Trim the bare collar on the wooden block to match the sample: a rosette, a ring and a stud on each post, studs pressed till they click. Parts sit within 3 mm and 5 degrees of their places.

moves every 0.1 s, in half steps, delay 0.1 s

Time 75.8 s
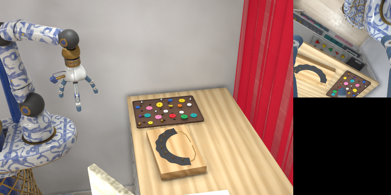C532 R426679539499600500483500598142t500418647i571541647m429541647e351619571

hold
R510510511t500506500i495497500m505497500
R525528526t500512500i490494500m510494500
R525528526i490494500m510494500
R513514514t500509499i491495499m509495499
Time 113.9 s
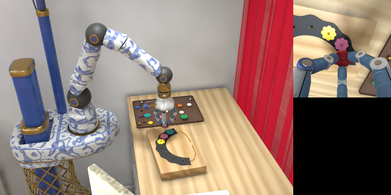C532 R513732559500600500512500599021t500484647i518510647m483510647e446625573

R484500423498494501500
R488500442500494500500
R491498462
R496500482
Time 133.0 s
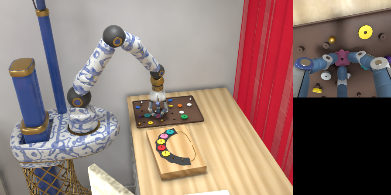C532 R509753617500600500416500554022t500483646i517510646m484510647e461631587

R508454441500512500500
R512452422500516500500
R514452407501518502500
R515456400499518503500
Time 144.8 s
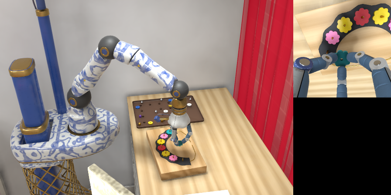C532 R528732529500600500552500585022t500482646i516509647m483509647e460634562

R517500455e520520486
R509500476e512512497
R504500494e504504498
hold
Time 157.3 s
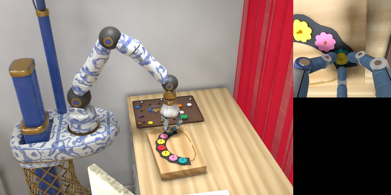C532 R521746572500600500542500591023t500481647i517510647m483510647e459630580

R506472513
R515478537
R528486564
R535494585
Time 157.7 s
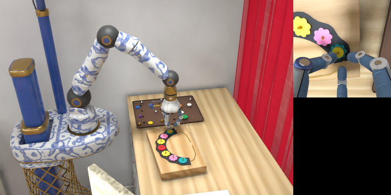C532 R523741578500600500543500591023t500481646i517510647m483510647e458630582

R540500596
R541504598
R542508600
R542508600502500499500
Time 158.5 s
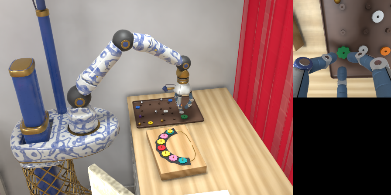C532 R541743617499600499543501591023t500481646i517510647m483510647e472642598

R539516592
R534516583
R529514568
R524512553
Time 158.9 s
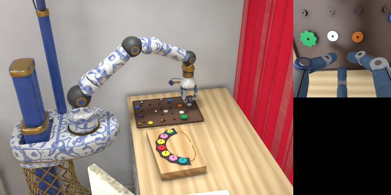C532 R551747639499600499542501591023t500481646i517510647m483510647e482657610

R515510533
R507504515
R501500502502500499500
hold
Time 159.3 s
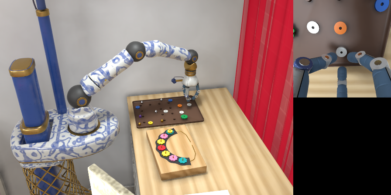C532 R553749646500600499542501591023t500481646i517510647m483510647e483661613

hold
R501514497t500502500i497499499m503498499
R501530497t500505498i493496497m507496497
R502534499t500501500i498499499m503499499
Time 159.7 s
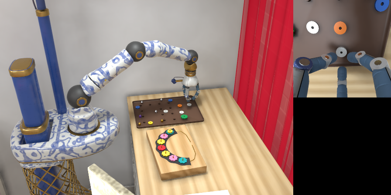C532 R553751645500600500542500591021t500482646i516509646m484509646e484662613

R500526500i501500501m499500501
R500516500
R499508498i502501501m498501501
R499504498
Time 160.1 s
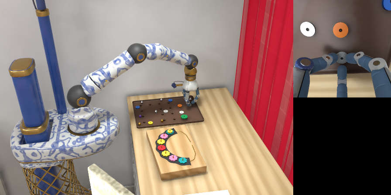C532 R554756645500600500542500591019t500482646i515508647m485508647e485664613

hold
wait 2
Rt500505500i496498500m504498500
hold
Ri496498500m504498500
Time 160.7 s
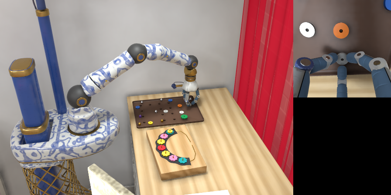C532 R554756645500600500542500591019t500483646i515508647m485509647e485664613

Rt500505500i496498500m505497500
Ri496497500
Rt500505500i499500500m501500500
Rt500501499i497498498m504498498
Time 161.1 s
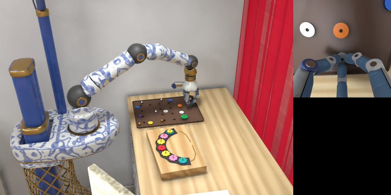C532 R554756645500600500542500591009t500489647i512506648m489506648e485664613

Rt500505497i493496495m508496495
Rt500507496i489494494m511493494
Rt500507496m511494494
R500496500
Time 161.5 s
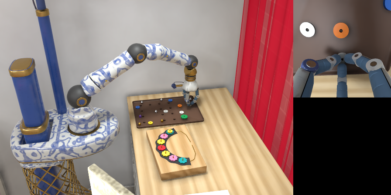C532 R554756645500600500542500591009t500489647i512507647m489506647e485664613

R500488500
R498478496
R495470489
R486466474
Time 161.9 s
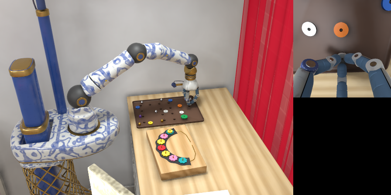C532 R553753644500600500542500591009t500489646i512507647m489506647e484661612

R477464455
R471462437
R464462422
R460464413
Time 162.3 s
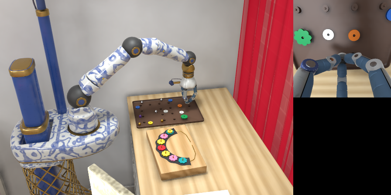C532 R549746636500600500542500591009t500489646i512507647m489506647e479652607

R457468412
R458474409
R457480407
R457484407
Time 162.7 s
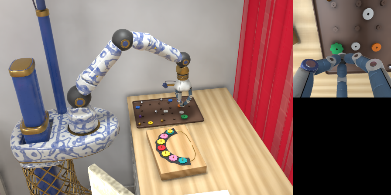C532 R538739614501600501542499591009t500489646i512507647m489506647e467636594

R457486407498500501500
R454490407
R456492406
R456494406
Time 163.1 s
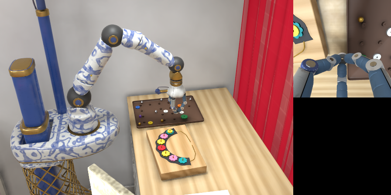C532 R528736594501600500542499591009t500489646i512507647m489506647e458629585

R456496406
R459496411
R463498420
R469500433
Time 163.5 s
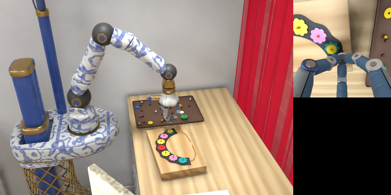C532 R518735574501600501542499591009t500489646i512507647m489506647e450626579

R476500447498500501500
R484500466
R493500485
hold
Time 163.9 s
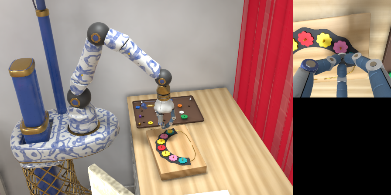C532 R513735565500600500542499591009t500489646i512507647m489506647e448625577

hold
R500516500
R502534499
R502536499e521510503
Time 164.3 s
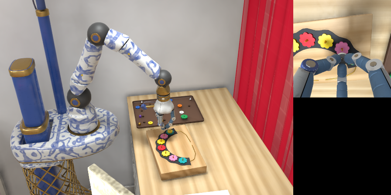C532 R513738564500600500542500591009t500489646i512507647m489506647e450626577

R500526500e515506504
R498520501e512504501
R500516500
R500516500
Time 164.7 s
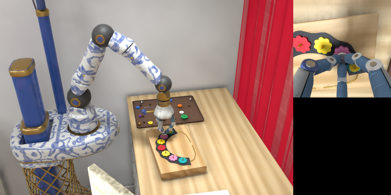C532 R513744564500600500542500591009t500489646i512507647m489506647e454627577

R500516500
R500510500
hold
hold
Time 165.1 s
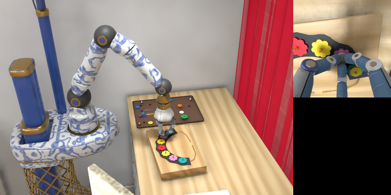C532 R513746564500600500542500591009t500489646i512506647m489506647e455628577

Rt500506497i491495495m509495495
Rt500500499i497498497m503498497
Rt500494500i503502499m497502499
Rt500492500i505504499m494504499
Rt500491500i506504500m493505500
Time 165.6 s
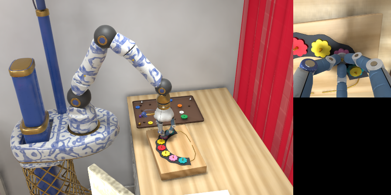C532 R513746564500600500542500591010t500488646i512506646m488506646e455628577

Rt500495501i504503501m495503501
R500498500m498501501
hold
R500492500t500501500
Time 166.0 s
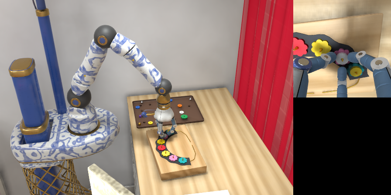C532 R513746564500600500542500591025t500479647i517510647m482510647e455628577

R500480500
R503474512
R513476532
R523484553
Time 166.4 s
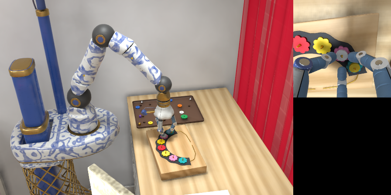C532 R514742566500600500542500591025t500480647i518510647m482510647e453627579

R530494574
R533502586
R535506590
R537506589502500499500
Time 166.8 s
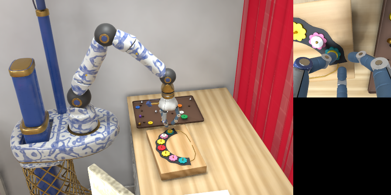C532 R521741582500600499542501591025t500480647i518510647m482510647e457629584

R535510590
R535512590
R535514590
R536516587
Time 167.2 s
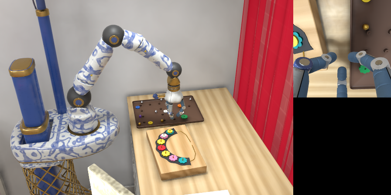C532 R529744602500600500542500591025t500480647i518510647m482510647e465634592

R536518587
R532520582
R528520575
R524518562502500499500
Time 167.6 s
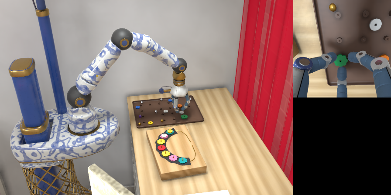C532 R537748620500600499542501591025t500480647i518510647m482510647e472642601

R519516546
R513512532
hold
R501500502
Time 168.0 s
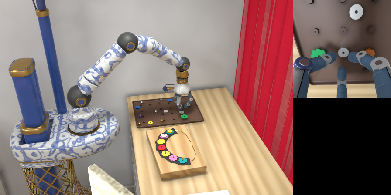C532 R541751629500600500542500591025t500480647i518510647m482510647e476647604

hold
hold
R499516498
R499530498
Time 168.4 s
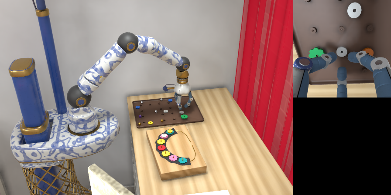C532 R541751629500600500542500591025t500480647i518510647m482510647e475647604

R500532500
R500524500
R497516499
R499510498
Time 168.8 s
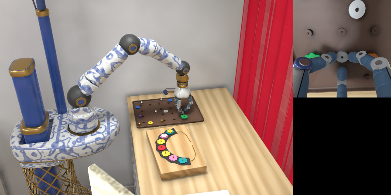C532 R541757629500600500542500591025t500480647i518510647m482510647e478649605

hold
hold
hold
Rt500504500i497498500m503498500
Rt500506500i495497500m505497500
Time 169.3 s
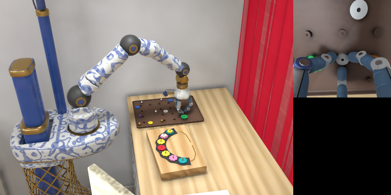C532 R541758629500600500542500591024t500481647i517510647m483510647e478650605

Rt500506500m505497500
Rt500506500i495497500m505497500
Rt500506500i495497500m506497500
Rt500500499i495497499m501500499
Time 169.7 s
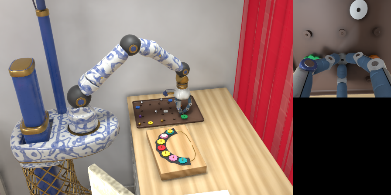C532 R541758629500600500542500591013t500487647i513508647m487507647e478650605

Ri494497499
Rt500503498i495498497m505497497
Rt500508498i493496496m510495496
Rt500511497i492495495m512493495
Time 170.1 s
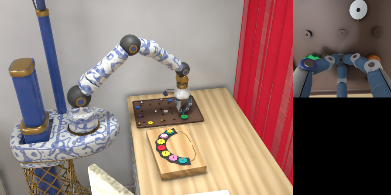C532 R541758629500600500542500591010t500488647i510506647m488507647e478649605

R501500502t500510496m512493494
R499494503
R497484499
R496474491
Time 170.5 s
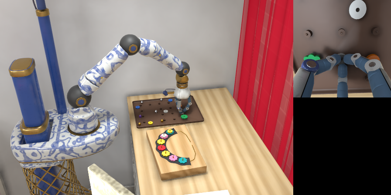C532 R541757629500600500542500591009t500488647i510506647m488508648e478649605

R493468481
R488462464
R480460443
R474458424
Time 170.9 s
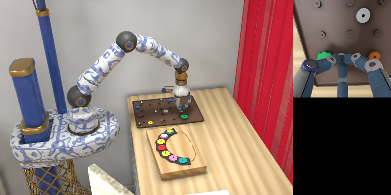C532 R539750623500600500542500591009t500489647i510506647m488508648e474644602

R470460412
R470464406
R466470403
R465474401
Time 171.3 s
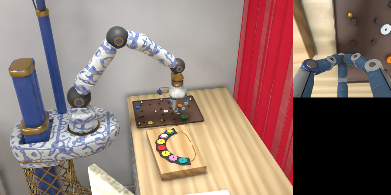C532 R532742604501600501542499591009t500489647i510506647m488508648e466635592

R467478401498500501500
R467484401
R468486402
R467488401
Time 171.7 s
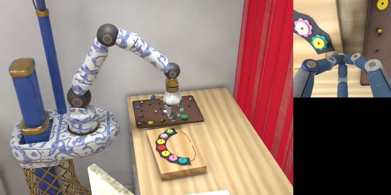C532 R523737580501600501542499591009t500489647i510506647m488508648e455628582

R464492400
R464496400
R468496402
R469498411498500501500
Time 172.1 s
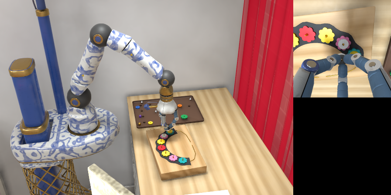C532 R515736558500600501542499591009t500489647i510506647m488508648e450626575

R472498420
R477500436
R484500452
R493500475
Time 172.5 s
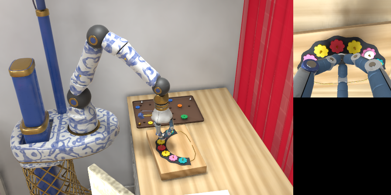C532 R510736545500600501542499591009t500489647i510506647m488508648e448626572

R497500493
hold
hold
R499516503
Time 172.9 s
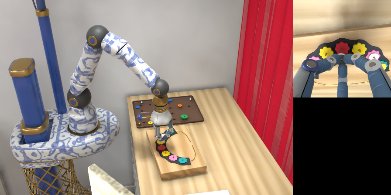C532 R509736543500600500542500591009t500489647i510506647m488508648e448626571

R498532505e517508503
R500534504
R500526500
R499520498
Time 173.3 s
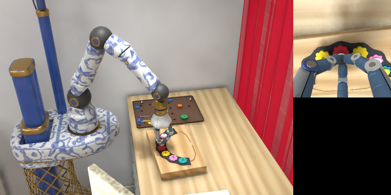C532 R509742544500600500542500591009t500489647i510506647m488508648e451627571

R500518500
R501516502
R500516500
R500510500
